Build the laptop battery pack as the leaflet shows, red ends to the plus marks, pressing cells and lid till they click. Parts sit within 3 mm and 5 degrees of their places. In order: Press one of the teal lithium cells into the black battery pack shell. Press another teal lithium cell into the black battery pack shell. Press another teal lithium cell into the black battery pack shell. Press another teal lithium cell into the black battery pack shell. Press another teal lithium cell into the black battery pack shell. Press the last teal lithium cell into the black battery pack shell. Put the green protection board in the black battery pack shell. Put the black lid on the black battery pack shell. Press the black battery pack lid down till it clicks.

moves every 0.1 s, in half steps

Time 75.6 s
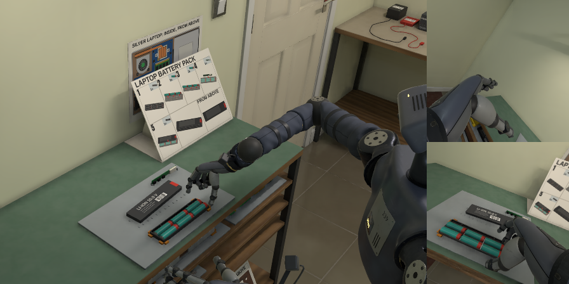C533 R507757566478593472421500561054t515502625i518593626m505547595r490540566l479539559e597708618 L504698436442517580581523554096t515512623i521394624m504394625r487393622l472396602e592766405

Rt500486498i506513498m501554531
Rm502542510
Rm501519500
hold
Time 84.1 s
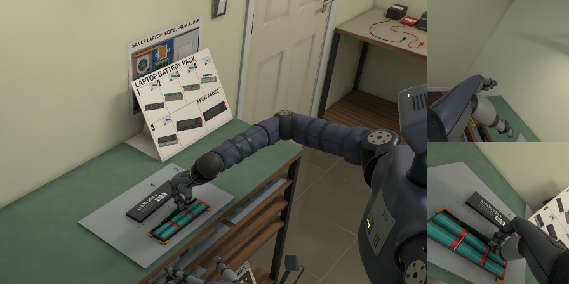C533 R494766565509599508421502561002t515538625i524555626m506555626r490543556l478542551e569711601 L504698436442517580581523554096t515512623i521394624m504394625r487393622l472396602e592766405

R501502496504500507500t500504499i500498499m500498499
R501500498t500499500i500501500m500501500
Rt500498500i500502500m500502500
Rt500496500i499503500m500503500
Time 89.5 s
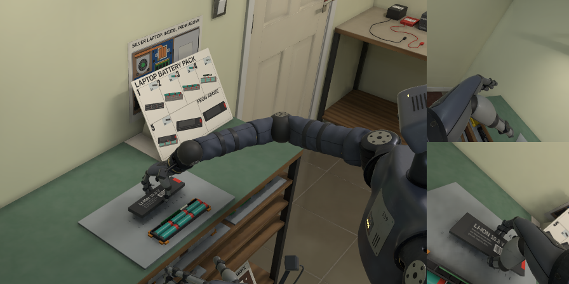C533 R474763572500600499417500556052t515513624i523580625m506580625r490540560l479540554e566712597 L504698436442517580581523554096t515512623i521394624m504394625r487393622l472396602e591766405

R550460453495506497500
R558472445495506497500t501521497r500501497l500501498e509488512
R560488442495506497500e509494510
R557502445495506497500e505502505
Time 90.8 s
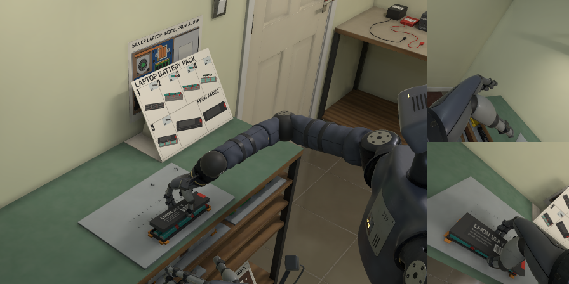C533 R492763555504600494421507562052t515513624i523580625m506579625r490543556l478542551e569712600 L504698436442517580581523554096t515512623i521394624m504394625r487393622l472396602e591766405

R503516495
R501510498
R501506496
R500504492502500500500
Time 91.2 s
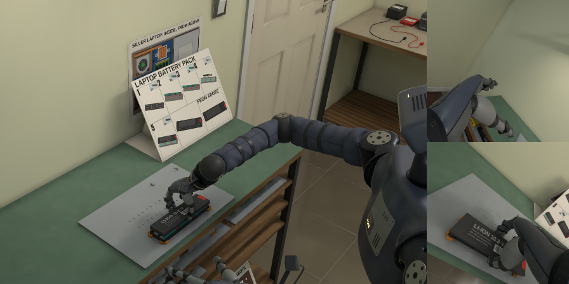C533 R492765554504600494421507561052t515513624i523580625m506579625r490543556l478542551e568713599 L504698436442517580581523554096t515512623i521394624m504394625r487393622l472396602e591766405

R500504492504500501500
R499506496507500502500
R502508500509500502500
R502510500508500500500t500516498i500492499m500492498
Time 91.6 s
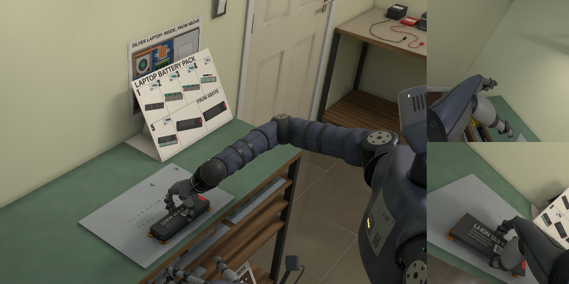C533 R493766554503600500421503562052t515513624i523580625m506579625r490543556l478542551e567714597 L504698436442517580581523554096t515512623i521394624m504394625r487393622l472396602e591766405

Rt500505500i500497500m500497500
R500506500502500500500t500499500i500501500m500501500
Rt500499500i500503500m500503500
Rt500498500i500504500m500504500
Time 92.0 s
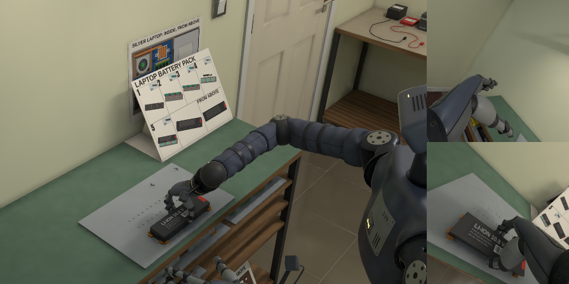C533 R492767554503600501421502562056t515510624i523582625m506582625r490543556l478542551e566714597 L504698436442517580581523554096t515512623i521394624m504394625r487393622l472396602e591766405

Rt500497500i500505500m500504500
Rt500493500i500507500m500507500r500498504l500499504
Rr500499504l500499503
Rt500497500r500498507l501498505
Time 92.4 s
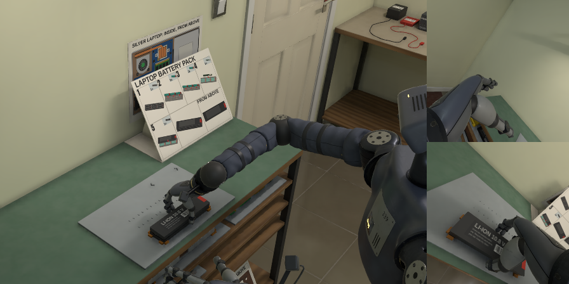C533 R492767554503600501421502562069t515504624i523589625m506588625r490542559l478541554e566714597 L504698436442517580581523554096t515512623i521394624m504394625r487393622l472396602e591766405

Rr500499504l500500503
Rr500500503l500501503
R500496500r500500502l500500502
R500492500r500500502
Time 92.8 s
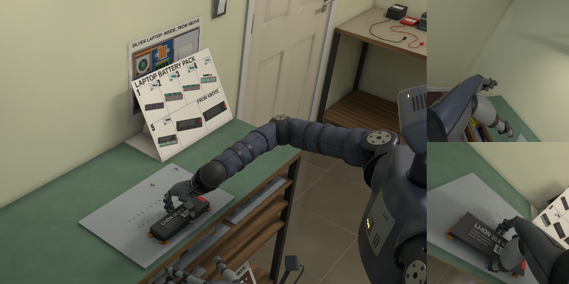C533 R492766554503600501421502562070t515504624i523589625m506589625r490541564l478540557e566714597 L504698436442517580581523554096t515512623i521394624m504394625r487393622l472396602e591766405

R500482500495500497500r500500502
R500474502492500494500r500500502l501500501
R500478502493500496500
R500488500r500499501
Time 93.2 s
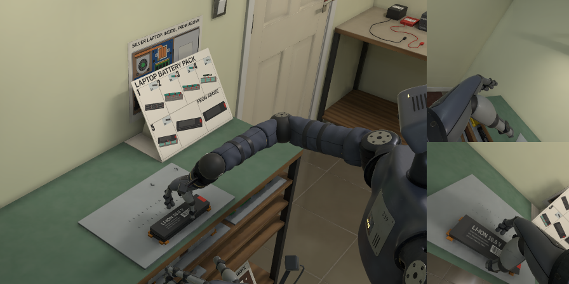C533 R493762554506600497422507562070t515504624i523589625m506589625r490541566l479540559e567712598 L504698436442517580581523554096t515512623i521394624m504394625r487393622l472396602e591766405

Rl500499501
hold
hold
hold
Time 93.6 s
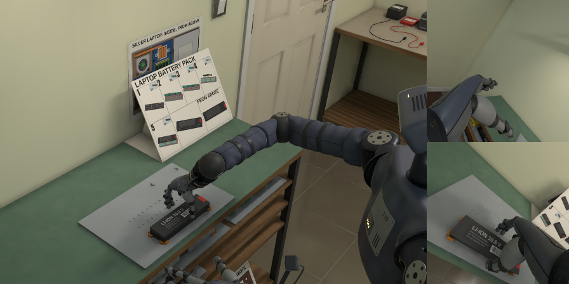C533 R493762554506600497422507562070t515504624i523589625m506589625r490540566l478539559e567712598 L504698436442517580581523554096t515512623i521394624m504394625r487393622l472396602e591766405

hold
hold
hold
R502510500509500512500
R504518499515502521500
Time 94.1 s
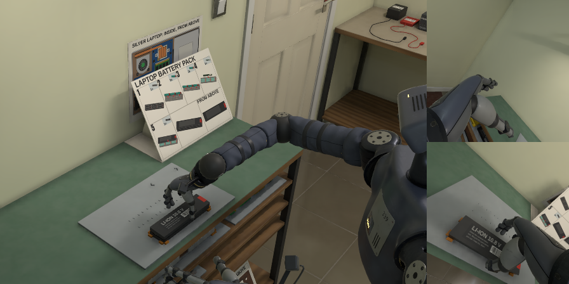C533 R492763554503600499422503562070t515504624i523589625m506589625r490540566l478539559e567713598 L504698436442517580581523554096t515512623i521394624m504394625r487393622l472396602e591766405

R506520499510502516500
R501514498504500507500t500504500i500496500m500496500
R500510500i500497500m500498500r500500499
Rt501510500i500494500m500495500r500501498l501500498
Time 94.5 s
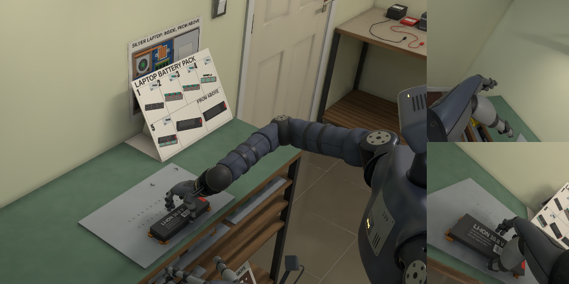C533 R493766554495600504422493562065t515507624i523586625m506587625r490540566l478539559e568715598 L504698436442517580581523554096t515512623i521394624m504394625r487393622l472396602e591766405

R500502500t500502500i500498500m500498500r500501500l501500500
Rt500508500i500495500m500495500r500500498l500500499
Rt500503500i500495500m500495500r500500501l500500501
Rt500504500i500495500
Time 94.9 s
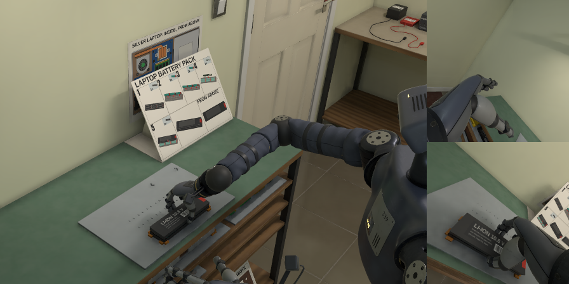C533 R493766554495600504422494562054t515513625i523582625m506582625r490540565l479539559e568715598 L504698436442517580581523554096t515512623i521394624m504394625r487393622l472396602e591766405

Ri500499500m500499500
Rt501511499i500496500m500497500r500500498l500500499
Rt501519497i500492499m500493498r500500497l501500497
Rt501520497i499490499m500491498
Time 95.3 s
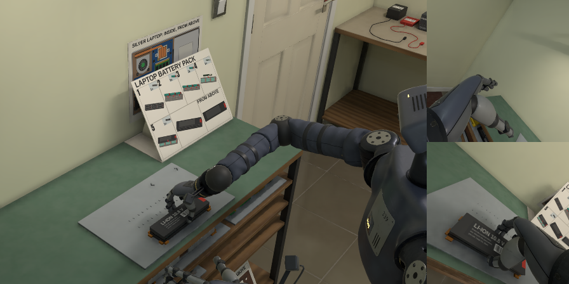C533 R493766554495600504422494562052t515514624i524581625m506582625r490540564l479539558e568715598 L504698436442517580581523554096t515512623i521394624m504394625r487393622l472396602e591766405

Rt501521497i499488499m500489498r500500497l501501497
Rr500500497
Rl500500498
Rt502521496r500500497l500500498
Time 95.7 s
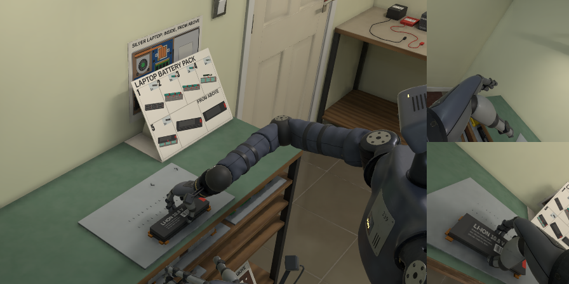C533 R493766554495600504422494562052t515514625i524581625m506581625r490540561l479540555e568715598 L504698436442517580581523554096t515512623i521394624m504394625r487393622l472396602e591766405

hold
R500494502495500497500r500501497l500501498
R499486504490500494500
R496484509486498493500e507484513
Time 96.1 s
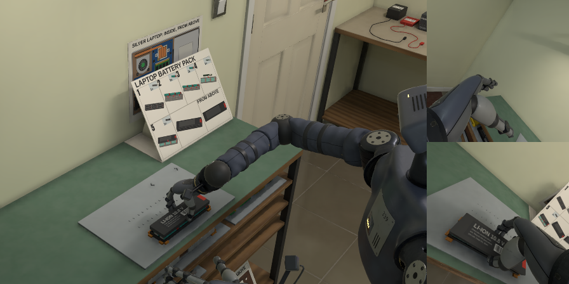C533 R493765554498600499422499562052t515514624i524581625m506581625r491541558l479540552e568714598 L504698436442517580581523554096t515512623i521394624m504394625r487393622l472396602e591766405

R497488511485498491500r499501499l500501499
R498494507490500494500
hold
Rr500501499l500501499
R502498500
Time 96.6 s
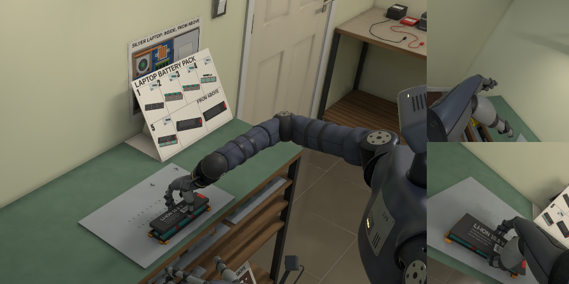C533 R492763555501600493422505562052t515514624i524581625m506581625r490542557l478541552e569712600 L504698436442517580581523554096t515512623i521394624m504394625r487393622l472396602e591766405

R502500500
R500504502498500500500
R500508502
R500508502499500502500
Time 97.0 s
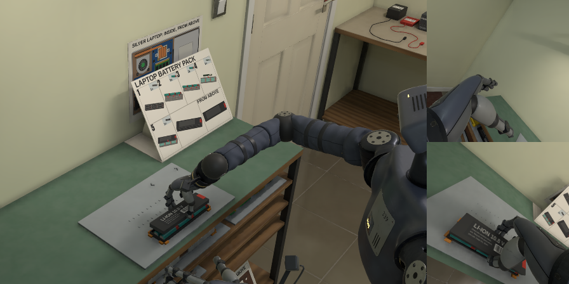C533 R492764555501600493422505562052t515514624i524581625m506581625r490543556l478542551e570713600 L504698436442517580581523554096t515512623i521394624m504394625r487393622l472396602e591766405

R500506500
R501504494
R500504490
R500504492504500501500
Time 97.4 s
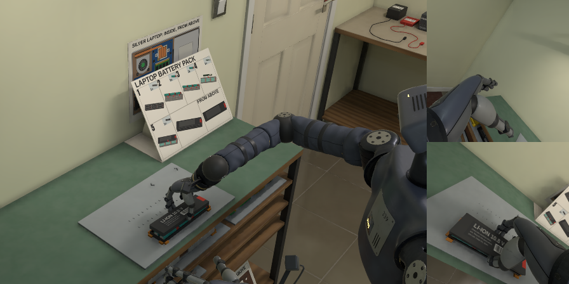C533 R492766554500600492421505562052t515514624i524581625m506581625r490543556l478542551e569714600 L504698436442517580581523554096t515512623i521394624m504394625r487393622l472396602e591766405

R501504496508500500500
R501504498509500502500
R500506498509500502500
hold
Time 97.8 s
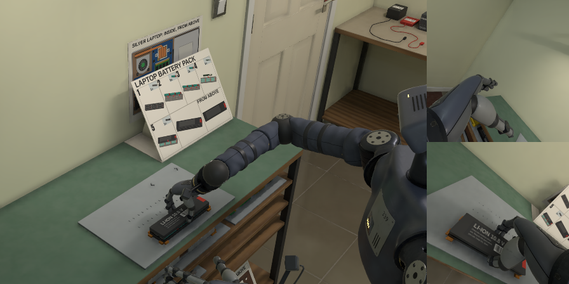C533 R492767554499600498421500562052t515514624i524581625m506581625r490543556l478542551e568714598 L504698436442517580581523554096t515512623i521394624m504394625r487393622l472396602e591766405

hold
hold
R500500500t501511499i500494500m500495499
Rt499500500i500499500m500499500
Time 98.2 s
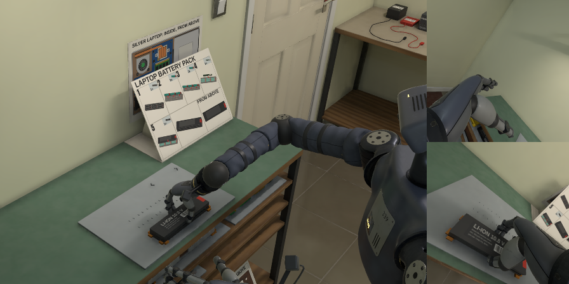C533 R492767554499600499421500562052t515514624i524581626m506581625r490543556l478542551e568714598 L504698436442517580581523554096t515512623i521394624m504394625r487393622l472396602e591766405

Rt500499500i500501500m500501500
Rt500498500i500503500m500503500
Rt500497500i500504500m500504500
Rt500491500i500508500m500508500r500499502l500499501
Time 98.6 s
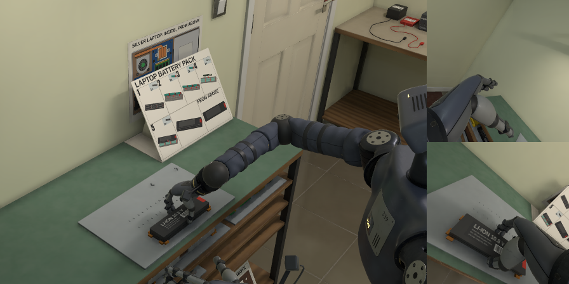C533 R492767554499600499421500562060t514510625i524585626m506585625r490542556l478542551e568714598 L504698436442517580581523554096t515512623i521394624m504394625r487393622l472396602e591766405

Rt500492500i500506500m500505500r500497503l501498505
Rt501495500i500503500m500503500r500498506l500498503
Rr500499504l501498505
Rr500500503l500499504
